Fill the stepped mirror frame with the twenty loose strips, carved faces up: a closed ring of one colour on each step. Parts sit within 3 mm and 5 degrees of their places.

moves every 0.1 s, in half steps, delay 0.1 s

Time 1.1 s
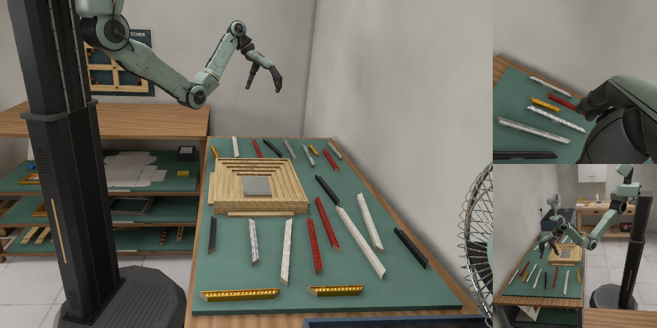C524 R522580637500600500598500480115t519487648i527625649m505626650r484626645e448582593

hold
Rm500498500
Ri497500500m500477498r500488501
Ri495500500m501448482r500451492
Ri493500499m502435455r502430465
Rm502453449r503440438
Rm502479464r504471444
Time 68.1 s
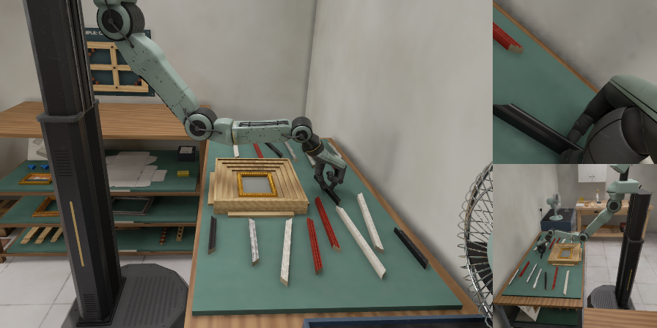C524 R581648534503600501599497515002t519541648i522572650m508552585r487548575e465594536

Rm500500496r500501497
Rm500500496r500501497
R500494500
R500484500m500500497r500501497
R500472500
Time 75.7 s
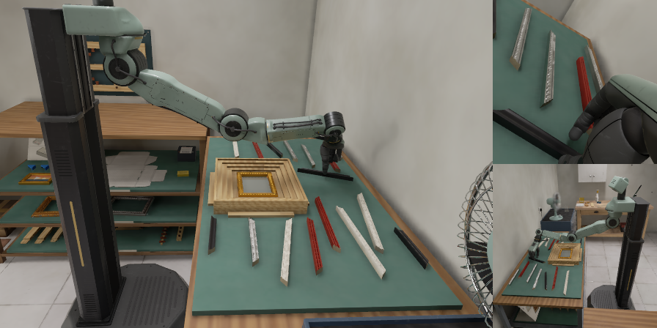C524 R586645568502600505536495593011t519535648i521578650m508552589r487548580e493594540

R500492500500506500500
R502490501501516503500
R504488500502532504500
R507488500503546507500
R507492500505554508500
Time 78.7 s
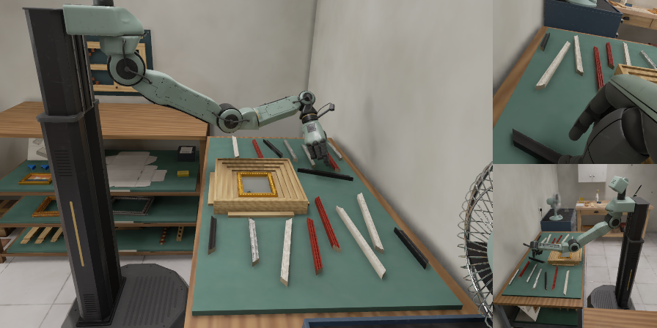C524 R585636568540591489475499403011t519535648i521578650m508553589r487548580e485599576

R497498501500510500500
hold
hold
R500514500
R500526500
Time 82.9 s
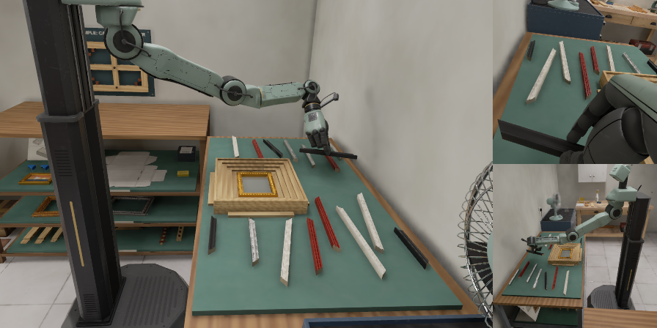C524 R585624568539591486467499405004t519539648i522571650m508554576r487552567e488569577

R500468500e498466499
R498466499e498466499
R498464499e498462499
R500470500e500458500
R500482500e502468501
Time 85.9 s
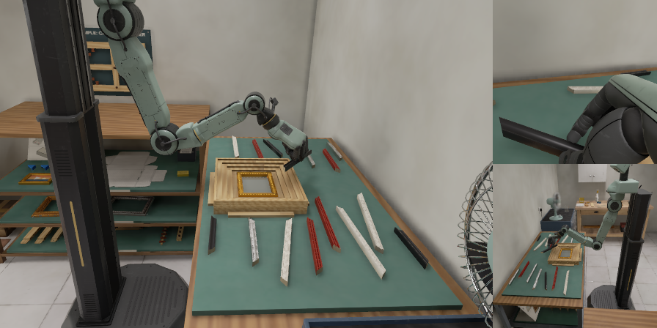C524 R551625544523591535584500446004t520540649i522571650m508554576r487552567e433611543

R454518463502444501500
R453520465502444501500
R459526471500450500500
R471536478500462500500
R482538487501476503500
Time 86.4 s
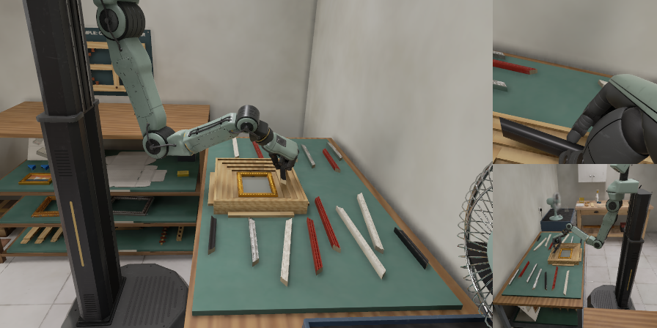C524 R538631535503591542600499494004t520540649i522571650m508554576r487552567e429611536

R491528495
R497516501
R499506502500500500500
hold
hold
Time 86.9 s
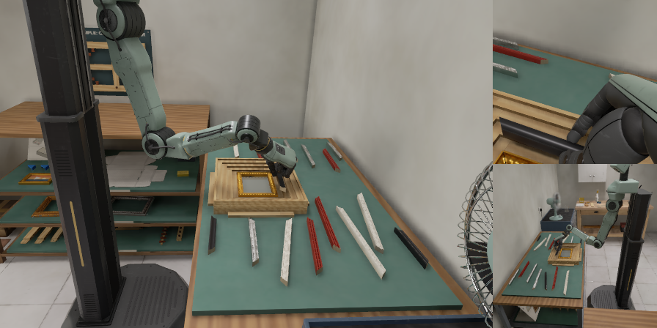C524 R536637534499591542600500501004t520540649i522571650m508554576r487552567e429611534

R502508501499498490500
R502514501498496480500
R497518501498498485500
R497516501501500491500
R497516498
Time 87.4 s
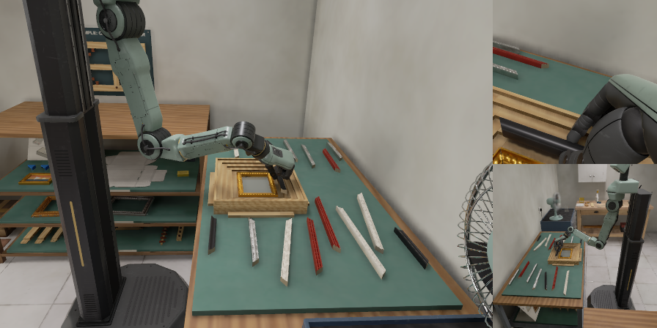C524 R536640534508591541599490503004t520540649i522571650m508554576r487552567e425613536

R494514499
R496508500
R496504500
R495504501
R495504501
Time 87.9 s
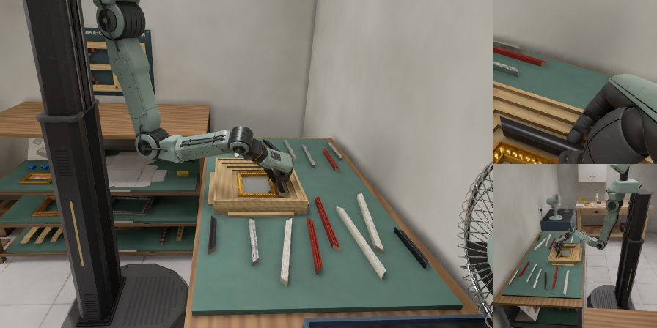C524 R535642534509590542599489503003t520540649i522571650m508554576r487552567e422613536

R496504500499500506500
R497504501498500511500
R501504503500500512500
R501502503500500512500
R502502501499500509500
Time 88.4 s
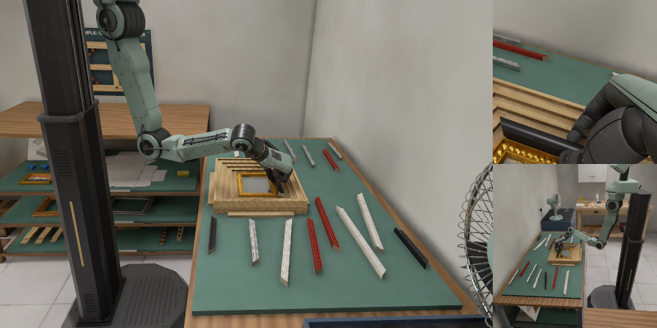C524 R534642534503591541600496503003t520540649i522571650m508554576r487552567e424613536

R503502499500498504500
R502502497
R502500497499500502500
R503500499
R503500502
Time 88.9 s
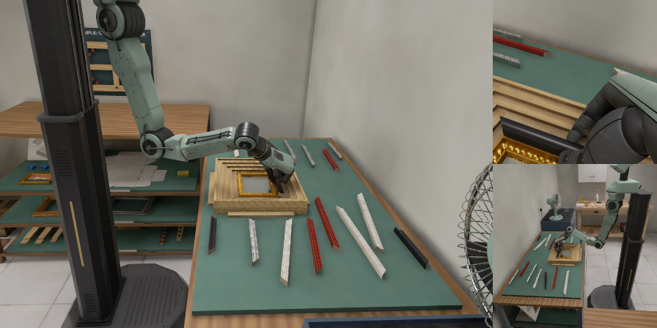C524 R535643534499591541600500504003t520540649i522571650m508554576r487552567e427612535

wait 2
Rt502513496i502486495
Rt501504499i501495499
Rt500499500i500501500
hold
Rt500499500i500501500
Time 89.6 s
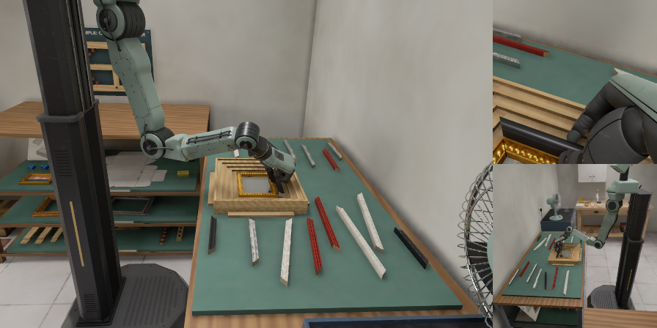C524 R535643534499591541600500503005t520539649i522572651m508554576r487552567e427612535

Rt500499500
Rt500497500i499502500
Rt500495500i499504499
Rt500495500
Rt500496500
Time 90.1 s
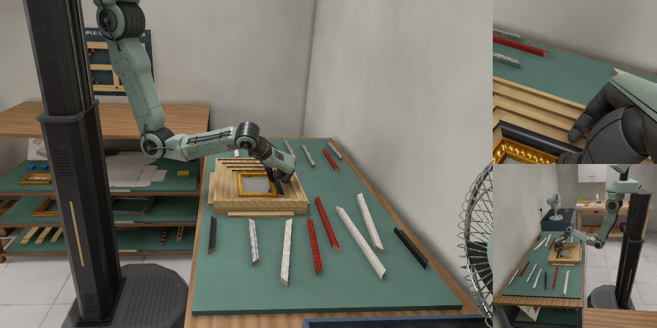C524 R535643534499591541600500503009t520536649i521575650m508554576r487552567e427612535

Rt500497500
R500498500
R500496500i500502501
R500490500t500501500i500501501
R500484500t500502500
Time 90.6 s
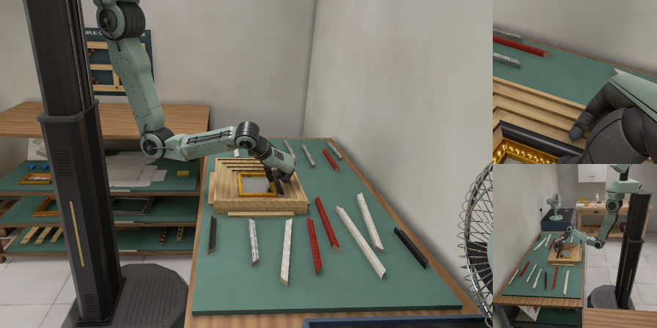C524 R535642534499591541600500503014t520532649i521577650m508554576r487552567e427612535

R500484500i500499500m500500502r500498504
R500488500t500502500m500499509r500498506
Rt499501500m500499506r500499506
Rt499501500m500497506r500499507
Rm500498505r500499506
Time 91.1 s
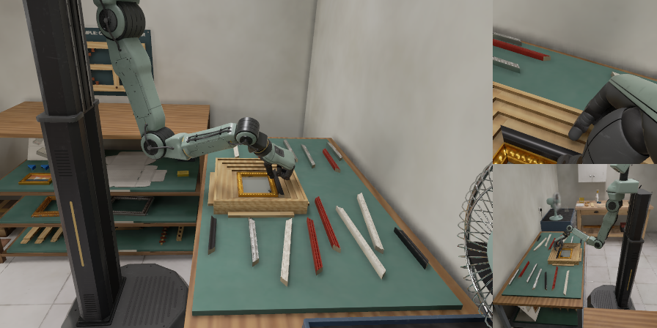C524 R535639534499591541600500503012t520534649i521578650m508553582r487550573e428612535

Rr500498505
R500498500
R500488500m500501502
R500478500m500501502
R500472500
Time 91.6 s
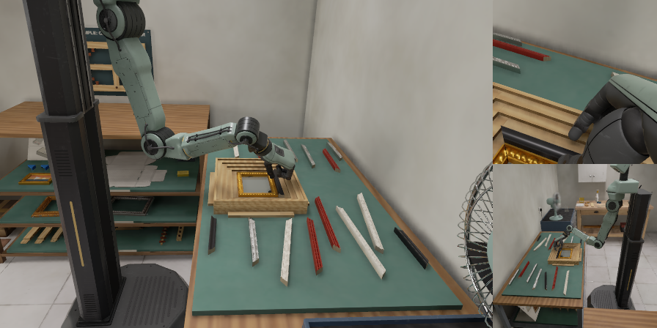C524 R535638534499591541600500503010t520535649i521578650m508551587r487548579e428612535

R495470501497502501500m500501502
R481470500487504499500
R464472497476506497500
R444466496464510497500
R432460496456512499500
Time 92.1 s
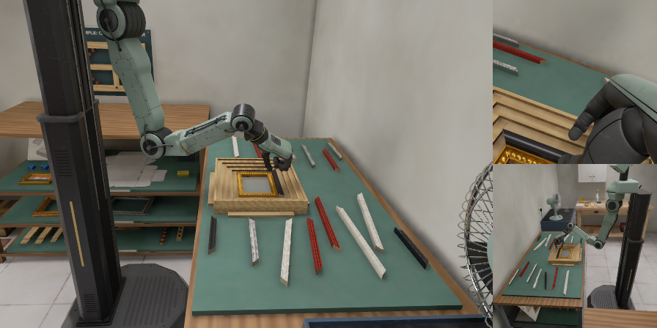C524 R531630533501595532600499500011t519535649i521577650m508552590r487548579e426612536

R439462496460512501500
R455472496468510502500
R476486497481506500500
R492496498493502500500
R498500499
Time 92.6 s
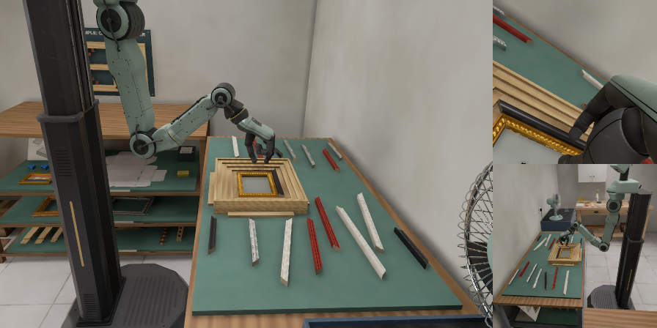C524 R517622531504600500600496491011t519535649i521577650m508552590r487548579e415615542

hold
hold
B497500500
B489500500
B477500500
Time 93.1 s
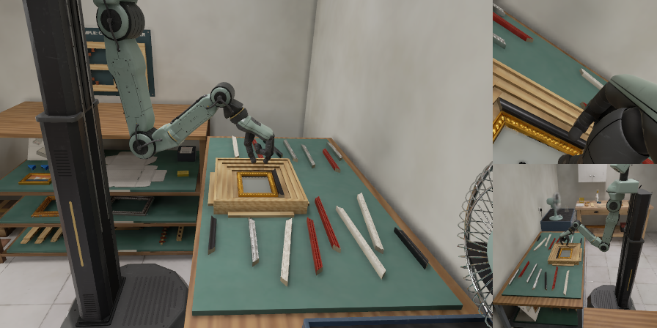C524 R517622531504600500600496491011t519535649i521577650m508552590r487548579e415615542

B465500501
B456500501
B449500501
B446500501
B447500501
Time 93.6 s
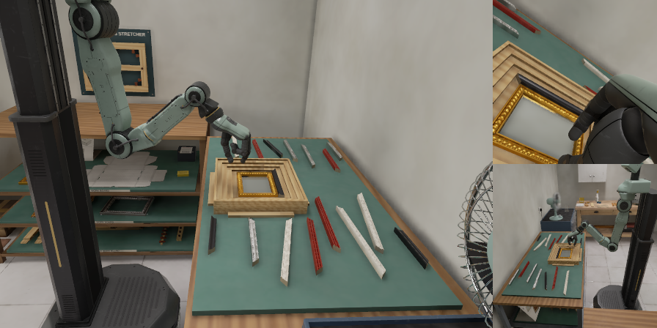C524 R494622529504600500600496491011t519535649i521577650m508552590r487548579e395615540

B452500501
B459500500
B468500500
R504502500499500502500 B480500500
hold
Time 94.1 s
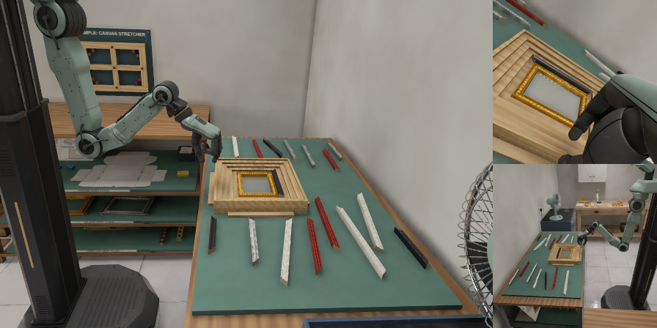C524 R471622527504600500600496491011t519535649i521577650m508552590r487548579e370615538

B500500496
B501500490
B500500482
B500500475
R495498497 B500500469
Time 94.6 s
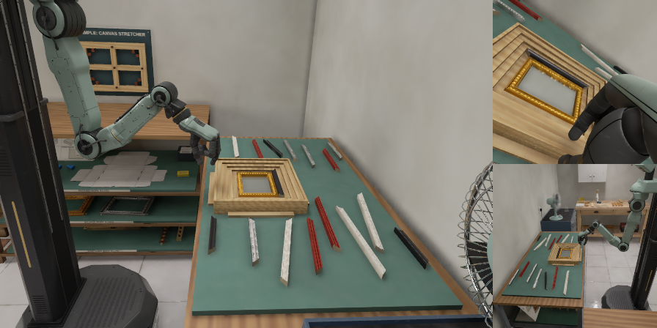C524 R470622522503600499599497488011t519535649i521577650m508552590r487548579e369615537

B500500463
R503502499 B500500457
B500500452
B500500448
B500500444
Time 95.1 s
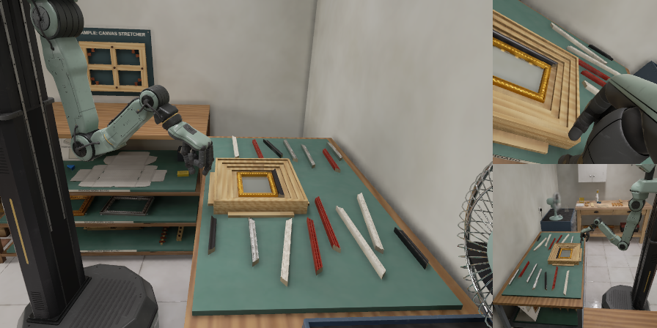C524 R465622498503600499595497470011t519535649i521577650m508552590r487548579e368615531

B500500440
R501500498 B500500437
B500500435
B500500433
B500500432
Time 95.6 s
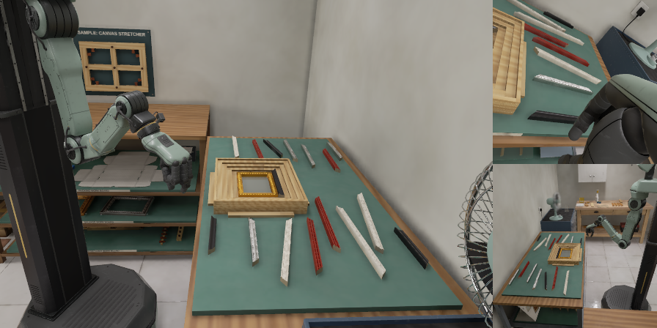C524 R453622471503600498587497450011t519535649i521577650m508552590r487548579e366615525

B500500433
B500500433
B500500434
B500500436
B500500440
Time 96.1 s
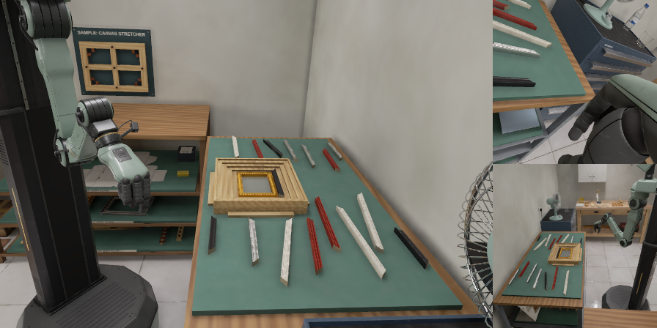C524 R431622443502600498571497430011t519535649i521577650m508552590r487548579e361615517

B500500443
B500500446
B500500450
B500500456
R501500503 B500500462
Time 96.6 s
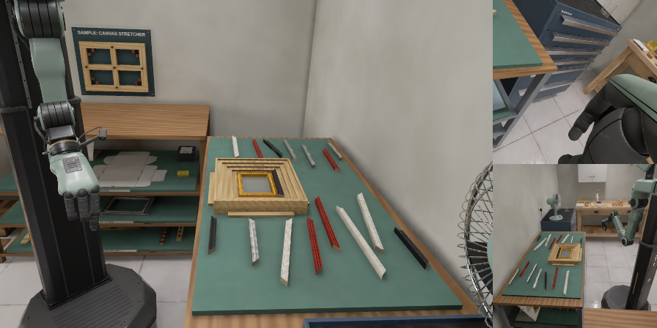C524 R409622425502600497555497416011t519535649i521577650m508552590r487548579e356615512

B500500468
B500500474
B500500480
B500500486
R502500501
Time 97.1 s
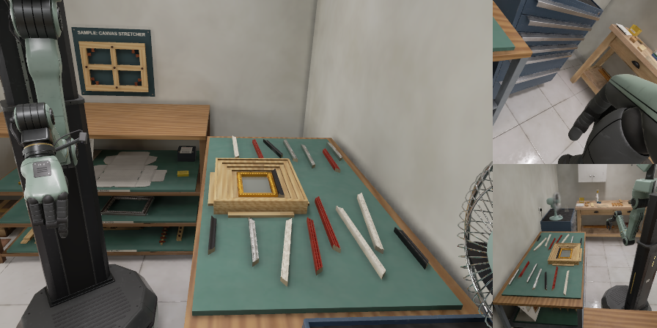C524 R397622418501600497546497411011t519535649i521577650m508552590r487548579e353615510

B504500499
B513500501
B525500501
B536500501
B545500500
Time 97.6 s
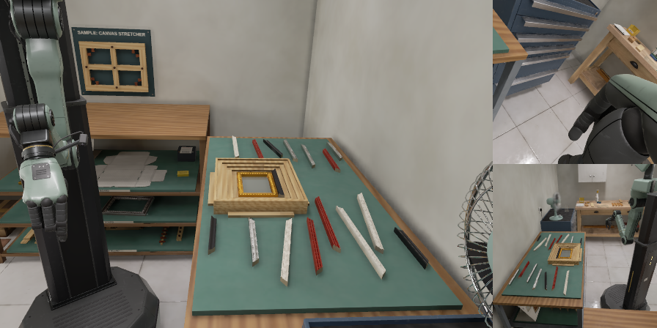C524 R401622413502600497545496411011t519535649i521577650m508552590r487548579e356615506

B551500500
B554500500
B555500501
B554500501
B550500501
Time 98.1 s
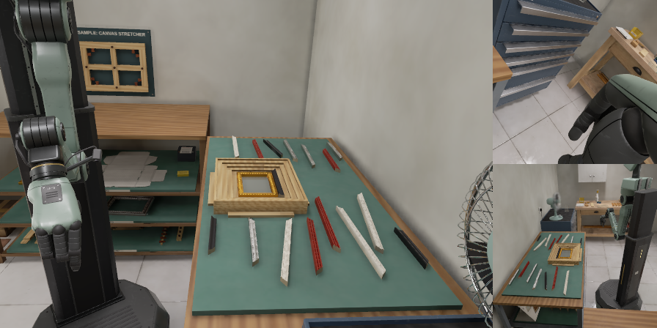C524 R419622389501600497545497411011t519535649i521577650m508552590r487548579e372615484

B543500500
B534500500
B524500500
B512500500
B503500502
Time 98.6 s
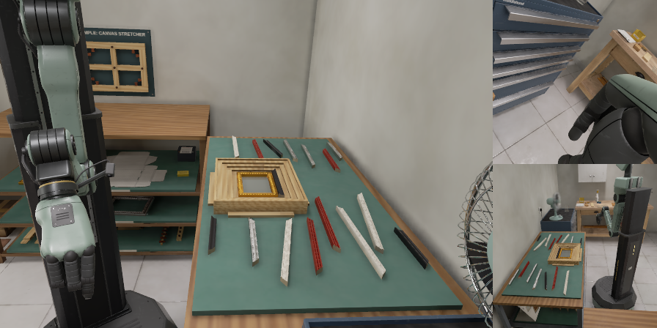C524 R431622373501600497545497411011t519535649i521577650m508552590r487548579e386615466

B500500507
B502500515
B503500522
R505502496 B505500529
B506500535
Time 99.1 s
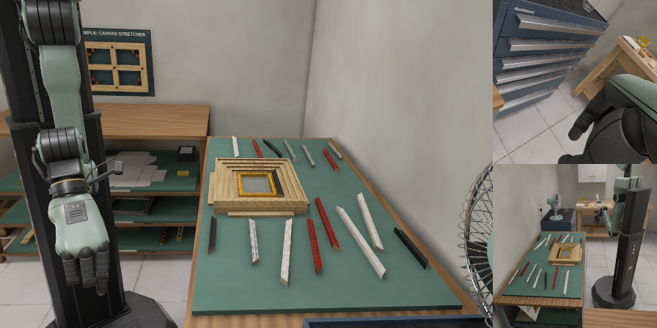C524 R437622376501600497550497413011t519535649i521577650m508552590r487548579e388615466

B506500541
R501500503 B507500546
B508500551
B509500555
B509501559
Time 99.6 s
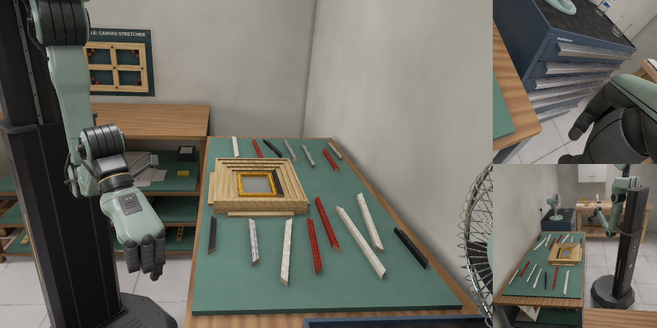C524 R459622387502600497564497423011t519535649i521577650m508552590r487548579e395615466

B510501563
B510501564
B510501565
B510501567
B511501567
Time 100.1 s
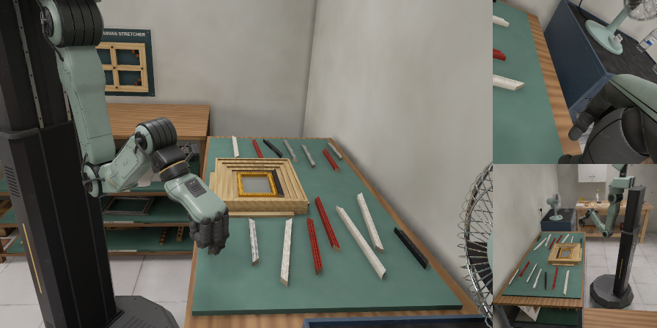C524 R487622408502600498581497441011t519535649i521577650m508552590r487548579e404615469

B511501566
B510501565
B510501563
B509501560
B509501556
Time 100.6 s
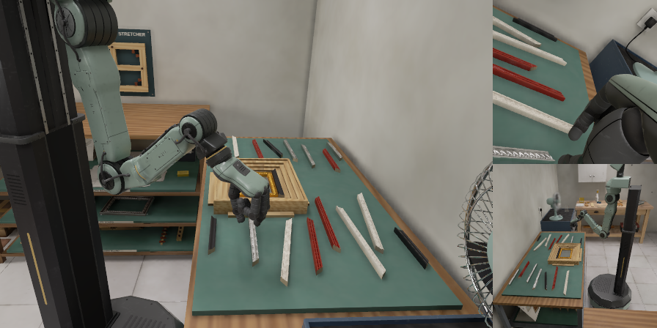C524 R509622436503600498593497463011t519535649i521577650m508552590r487548579e413615475

B508501551
B507501546
B506500542
B506500536
B505500530
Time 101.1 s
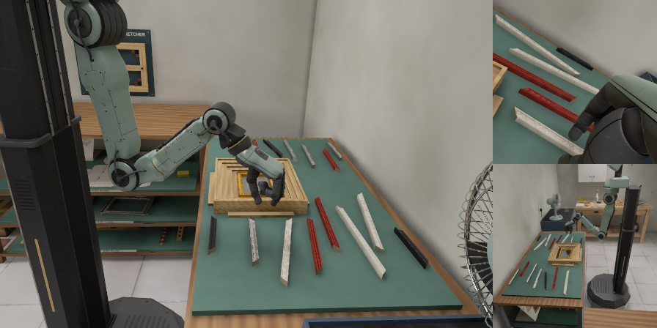C524 R520622460503600499598497481011t519535649i521577650m508552590r487548579e419615481

B504500523
B502500517
R499498497 B501500510
hold
R498500499
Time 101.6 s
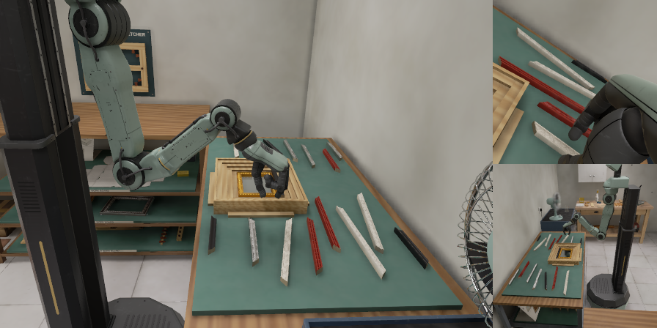C524 R523622469503600499599497488011t519535649i521577650m508552590r487548579e421615483

hold
hold
R508496498
R521490496497498501500
R552480492496496500500
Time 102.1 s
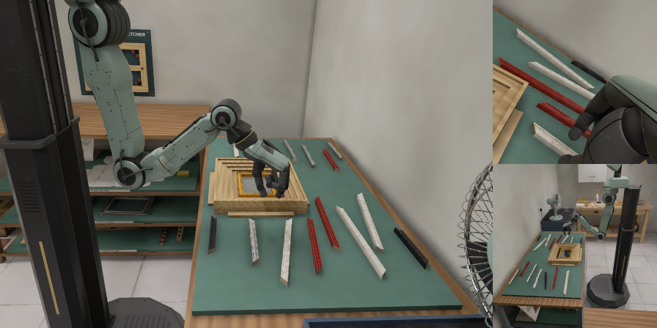C524 R524621468503600499599497488011t519535649i521577650m508552590r487548579e422615483

R581468486495496501500
R604458483493494500500
R616454481491494499500
R622450480491494499500
R625446479491492499500
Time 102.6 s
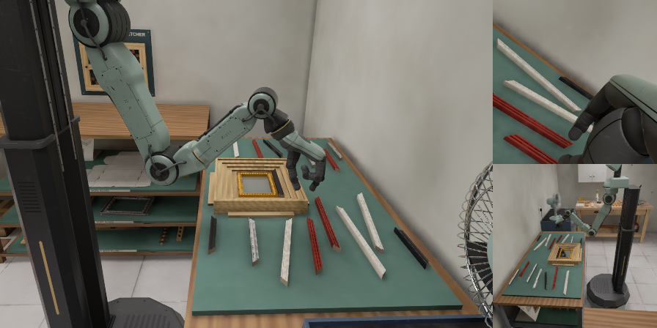C524 R553610463502600492600497494011t519535649i521577650m508552590r487548579e453605478

R625448479489492498500
R627448479489492498500
R622450480489492498500
R614452482490494497500
R603458485493494496500
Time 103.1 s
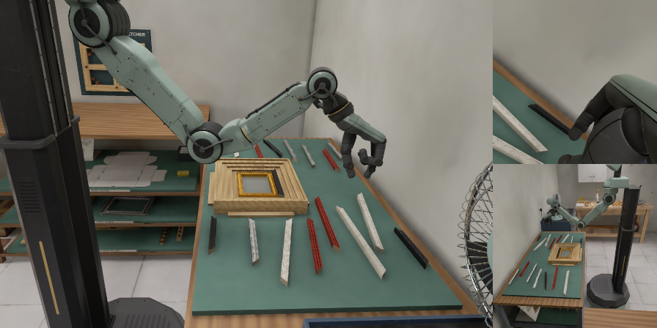C524 R583598457502599484600498501011t519535649i521577650m508552590r487548579e477588474

R593462486493494496500
R586464484493494496500
R578468486493496496500
R567474489495496497500
R559476491495496497500
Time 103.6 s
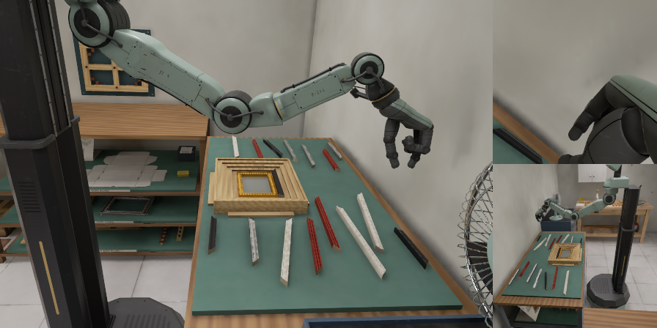C524 R607588453503598478600498505011t519535649i521577650m508552590r487548579e495565472

R557476490495496497500
R552480492
R545484492498498496500
R537486492496498495500
R524492496497498498500
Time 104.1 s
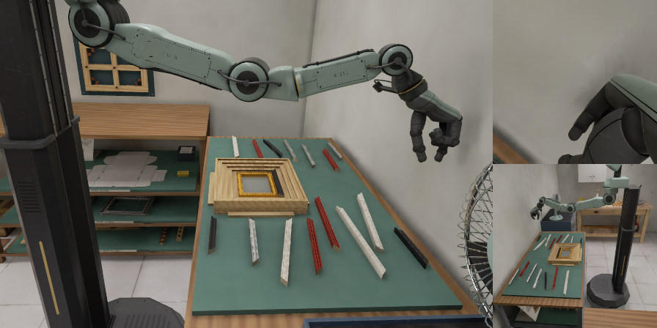C524 R621582451504597475600498508011t519535649i521577650m508552590r487548579e505543471

R510498499
R503500499
hold
hold
hold
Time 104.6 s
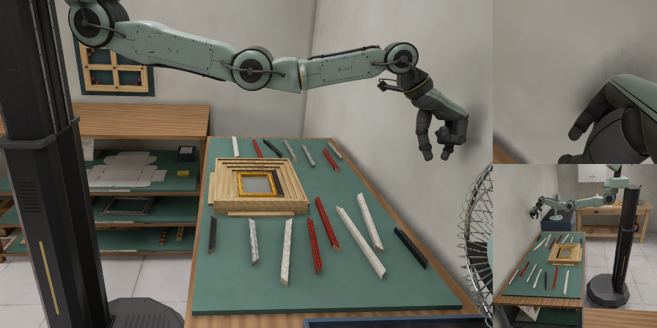C524 R624581450505596474600497509011t519535649i521577650m508552590r487548579e507536471

hold
R500504500
R500514500e500514500
R500524500e500528500
R500534500e500538500
R502540501e500542500
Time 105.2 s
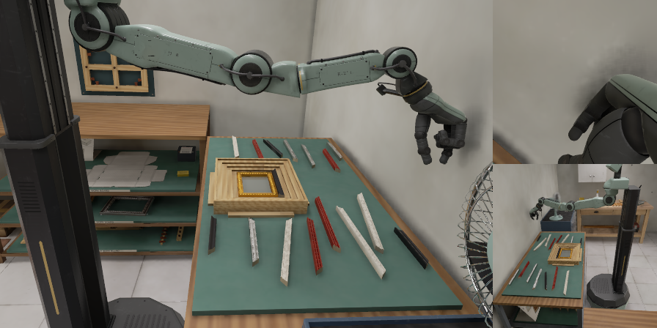C524 R624584450505597474600497509011t519535649i521577650m508552590r487548579e507539471

R500550500e500546500
R500556500e498550499
R500552500e498550499
R500548500e500548500
R500542500e500544500
